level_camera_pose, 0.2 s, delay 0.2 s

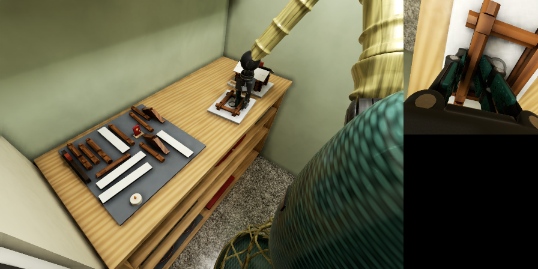R 226 592 798, 0 100 0, -85 0 53, 26. Base. Camera 639, 2 73 69, 100 -3 0
R557648450500600500415500553026 B500500500

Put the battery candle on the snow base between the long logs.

R557645449500600500416500554025
